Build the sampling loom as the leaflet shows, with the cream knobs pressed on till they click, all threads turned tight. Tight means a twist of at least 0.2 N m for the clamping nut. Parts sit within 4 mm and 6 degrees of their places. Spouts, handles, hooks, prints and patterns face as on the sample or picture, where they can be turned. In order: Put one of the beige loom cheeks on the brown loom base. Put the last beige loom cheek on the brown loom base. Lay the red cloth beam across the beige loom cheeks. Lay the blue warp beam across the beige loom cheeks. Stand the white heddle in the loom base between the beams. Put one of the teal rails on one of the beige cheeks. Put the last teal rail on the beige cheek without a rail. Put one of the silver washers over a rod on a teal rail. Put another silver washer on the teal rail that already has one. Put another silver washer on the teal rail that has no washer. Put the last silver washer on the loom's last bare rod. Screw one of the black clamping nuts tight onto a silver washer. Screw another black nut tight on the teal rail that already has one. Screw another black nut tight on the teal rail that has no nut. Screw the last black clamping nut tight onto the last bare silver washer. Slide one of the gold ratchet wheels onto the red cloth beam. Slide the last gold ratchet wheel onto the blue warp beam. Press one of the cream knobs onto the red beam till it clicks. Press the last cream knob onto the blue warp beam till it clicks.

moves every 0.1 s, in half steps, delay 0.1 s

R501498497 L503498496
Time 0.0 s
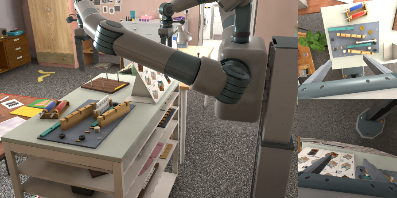C523 R523613666500600500471500404128e603526687 L432598578500600500529500596128e469551504

R503494496 L503494496
R503484496e493488499 L503486496e499490507
R503470496e493472499 L501472497e499476507
R501454497e493456499 L501454497e499458507
R501440497e495444498 L503440496e502446508
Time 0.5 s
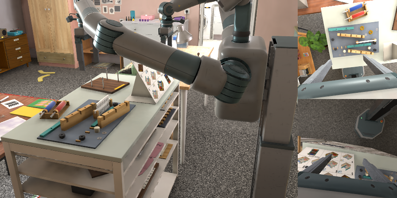C523 R523612666500600500471500404128e604525687 L432597578500600500529500596128e469550504

R503430496e496440497 L503430496e503440510
R503430496e496440497 L503430496e502440508
R503432496e495440498 L503434496e502442508
R502440499e493442499 L503440498e499446507
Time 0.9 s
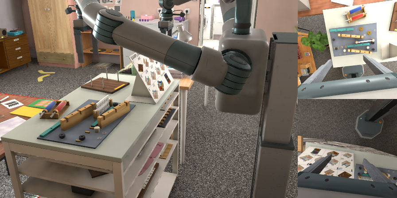C523 R523602666500600500471500404128e604516687 L432587578500600500529500596128e469541504

R502440499e493442499 L503442496e499446507
R502440499e494442501 L503440496e499446507
R501440497e494442501 L503440496e499444507
R503438496e494442501 L503438496e499444507
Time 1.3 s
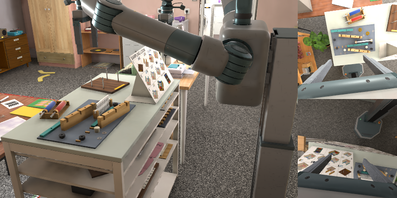C523 R523593666500600500471500404128e604508687 L432578578500600500529500596128e469532505

R503440496e491442500 L503440496e499444507
R503440496e493440499 L503440496e499444507
R501440497e491440500 L501442497e499444507
R501438497e493438499 L501438497e499442507
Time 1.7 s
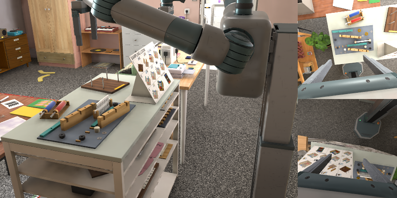C523 R523584666500600500471500404128e604499687 L432569578500600500529500596128e469523505

R501438497e491440500 L503440496e499442507
R503446496e492442502 L503446496e497446504
R503460496e490452503 L503460496e497458502
R503476496 L503476496
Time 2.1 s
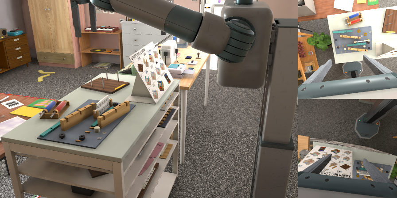C523 R523575666500600500471500404128e604490687 L432560578500600500529500596128e469514504

hold
hold
hold
hold
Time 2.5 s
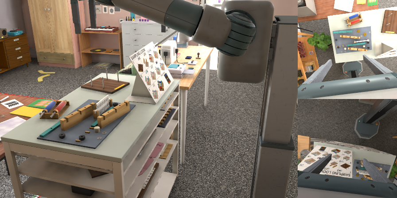C523 R523573666500600500471500404128e603486687 L432558578500600500529500596128e468511504

hold
B500499501
B501496507
B502490517
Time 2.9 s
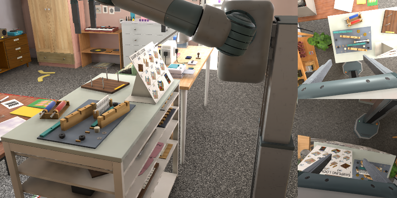C523 R523573666500600500471500404128e603486687 L432558578500600500529500596128e469511504

B504483530
B505476542
B507470553
B508465562
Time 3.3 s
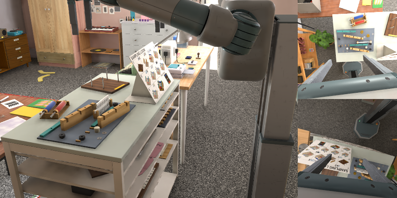C523 R511573665500600500480500402128e592486693 L429558569500600500520500598128e472511500

B510461569
B511458575
B512456580
B512454583
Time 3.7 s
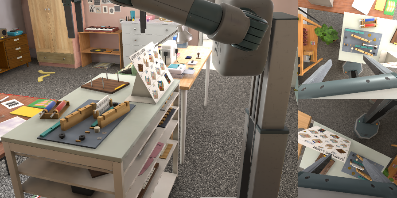C523 R488573662500600500500500400128e563486704 L426557551500600500500500600128e482511492

B512454583
B512455581
B511457577
B510460572
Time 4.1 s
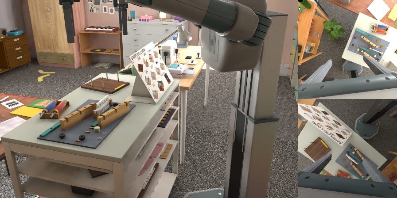C523 R462573651500600500524500403128e525486710 L428558529500600500476500597128e495511485

B509464565
B508469556
B506474546
B504481535
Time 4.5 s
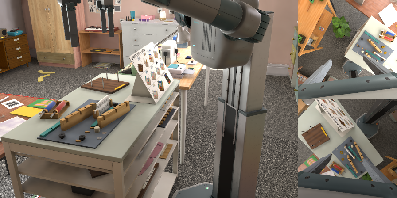C523 R444573639500600500541500409128e494485708 L432558513500600500460500591128e508511481

B502487523
B501494510
hold
hold
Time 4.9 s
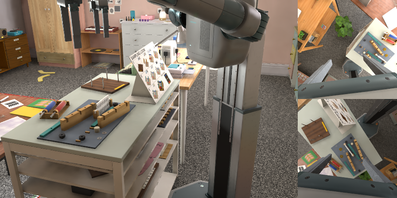C523 R439573635500600500546500411128e482485706 L434557508500600500454500589128e513511480

hold
hold
hold
hold
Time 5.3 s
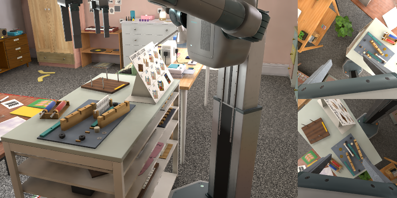C523 R439573635500600500546500411128e482486706 L434557508500600500455500589128e512511481

hold
hold
hold
hold
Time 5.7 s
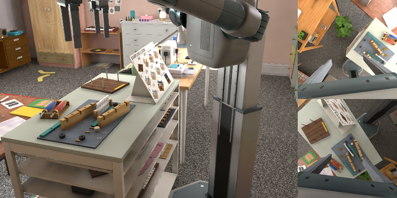C523 R439573635500600500546500411128e482486706 L434557509500600500455500589128e512511481

hold
E499500
E483506
E455516
E421529
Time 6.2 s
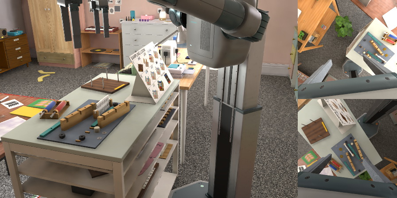C523 R439573635500600500546500411128e482486706 L434558509500600500455500589128e512511481

E396537
E390539
E406534
E438522
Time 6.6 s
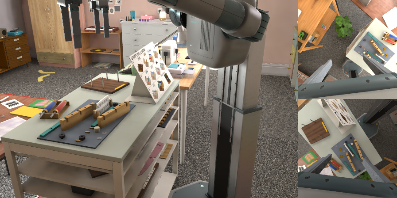C523 R439573635500600500546500411128e482486706 L434557509500600500455500589128e512511481

hold
hold
hold
hold
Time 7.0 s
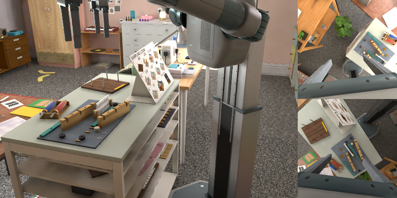C523 R439573635500600500546500411128e482486706 L434557509500600500455500589128e512511481

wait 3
R503498501
R501498504500504500500
R498498511498510501500
R496498518496516501500
R492500526496522501500
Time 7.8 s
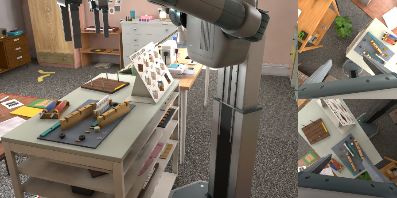C523 R439573636500600499543499410128e483486707 L434558508500600500455500589128e512511481

R488502534494528502500
R485504541494534502500
R482506546494538502500
R480508553492544501500
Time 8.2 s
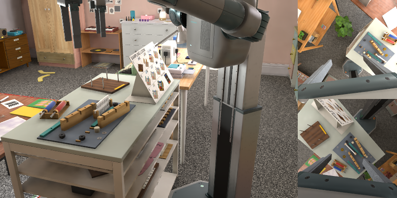C523 R436573641499600496530497405128e485489711 L434557509500600500455500589128e512511481

R482514557492550501500
R481520562489554499500
R480526564489558498500
R482534565488562496500e520564552
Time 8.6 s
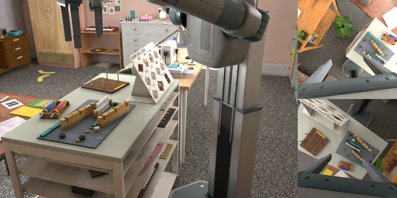C523 R433576650498600492504492400128e489495719 L434557509500600500455500589128e512511481

R482542563487566494500e518574553
R485550560486568490500e516582552
R485558554485568488500e513588549
R487568547485570486500e506594542
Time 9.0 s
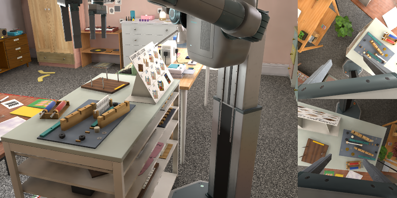C523 R430582659497599485470485406128e493506728 L434557509500600500455500589128e512511481

R489578536484570484500e500602536
R490584525485570482500e493608530
R491592511486568477500e484616522
R490596497487566475500e477618514
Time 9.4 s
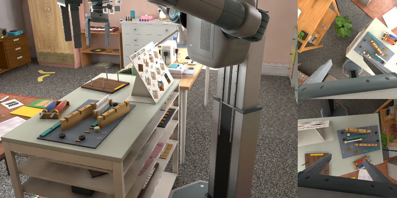C523 R427594665499597477436481425128e494520734 L434557509500600500455500589128e512511481

R492600482488564472500e468626505
R491602467490560472500e460626495
R490600453492558471500
R491598437495554472500e446618472 Le494504506
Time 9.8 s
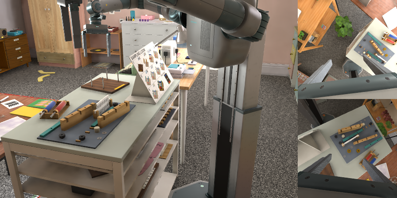C523 R425610663504595470413488452128e491537736 L434557509500600500455500589128e512511481

R491594425496552472500e441610463
R489588413499548473500e432600450
R487582403503546473500e427590441
R487574396506542475500e421578430
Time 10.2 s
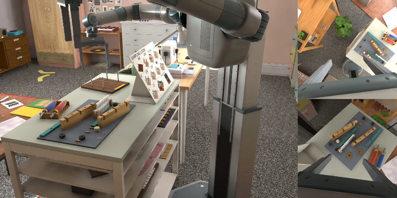C523 R423624652510593466403502478128e483554732 L434557509500600500455500589128e512511480

R489564394511540477500e418566423
R488556392514536478500e416550417
R488546392515534482500e417538412
R485538395517532488500e417524408
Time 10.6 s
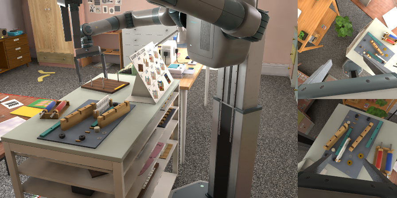C523 R421635636515594468401516499128e471565721 L434558508500600500455500589128e512511480

R484530400520530491500e421514407
R484522406521530495500e426504407
R482514411522528497500e430496408
R480508418521526499500e434488408
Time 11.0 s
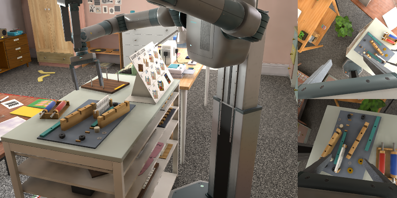C523 R418640621516595475404521516128e459567708 L434557508500600500455500589128e512511480

R479502427522524503500e439480411
R479498433521524505500e445474415
R478494442522522507500e451470420
R476490449520522510500e457468426
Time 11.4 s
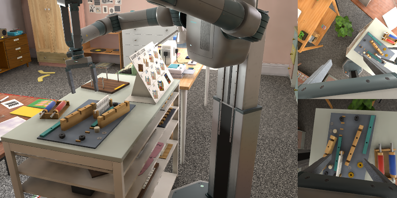C523 R415641610513598484407517531128e450565695 L434557508500600500455500589128e512511480

R476488455518520511500e463470430
R476484462517518511500e466466433
R478484467514516510500e471466440
R480484473512514511500e476468449
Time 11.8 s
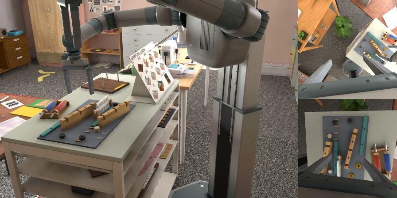C523 R411640603507600493410509542128e444560685 L434557508500600500455500589128e512511480

R484484478510512509500e480474454
R486486484510510509500e484478461
R489488487
R493492492506506504500
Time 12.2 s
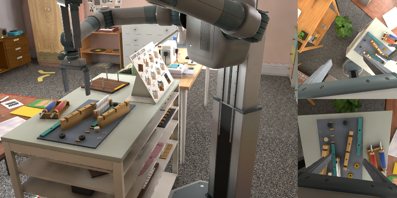C523 R408638600502600498412502548128e441555678 L434557509500600500455500589128e512511481

hold
hold
R502496499501500502500
hold
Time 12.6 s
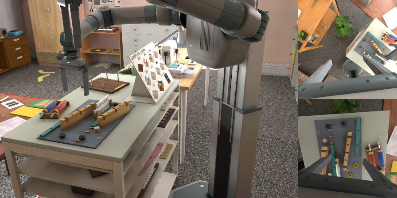C523 R407637599501600500413500550128e440554676 L434557508500600500455500589128e512511481

hold
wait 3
R506496498
hold
hold
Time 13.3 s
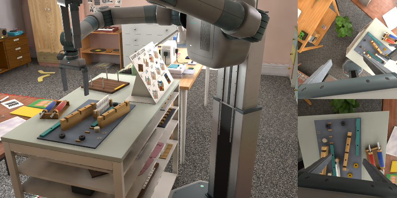C523 R407637599500600500413500550128e440554676 L434557508500600500455500589128e512511481

hold
hold
R504488499 L525498491
L547498482
R504518499 L579498466
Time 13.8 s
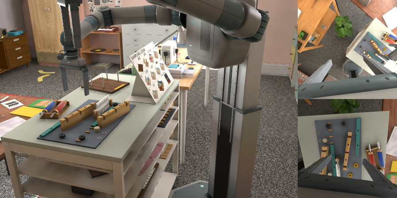C523 R407637599500600500413500550128e440554676 L434558508500600500455500589128e512511480

R506560498500500500460 L605498455
R506592498500500500460 L625498446e593486402
R506602498500500500460 L637498442e608476403
R504586501500500500460 L640498441e616478407
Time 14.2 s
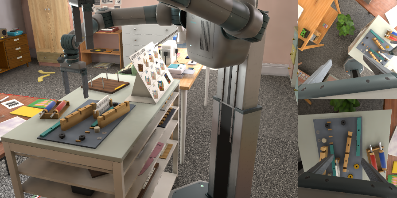C523 R407643599500600500413500550098e440557675 L447558503500600500454500589128e523511467

R504564501500500500460 L645498441e617492411
R502540499501500502477 L645498441e617504415
R502524499 L644498439e619510421
L644498439
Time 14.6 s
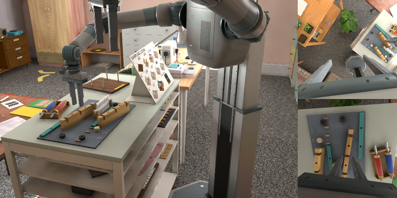C523 R407655599501600500413501550035e440562674 L468558494499600500455500589128e541508453

L644500439
R503500501 L644500439
L644498439
L644498439e631530450
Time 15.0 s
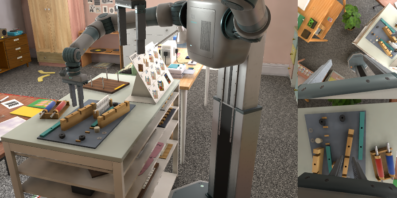C523 R407656598500600500413500550035e440563673 L489558485499600500455500589128e560510442

L644498439e634530458
L642498440e636530465
L643498442
L643498442
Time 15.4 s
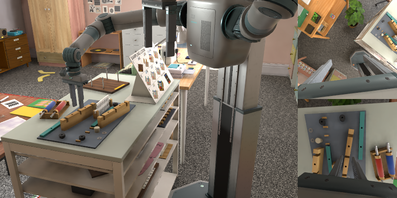C523 R407656598500600500413500550035e440563673 L510558475499600500454500589128e581515435

L641498443
L637500444
L628500447
L608500456
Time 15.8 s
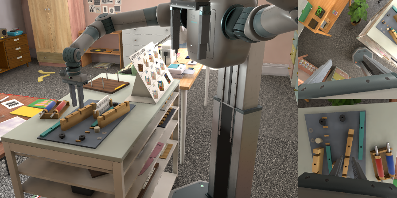C523 R407656598500600500413500550035e440563673 L531558466499600500455500589128e603522432

L584498467500500500500
L553498482
hold
hold
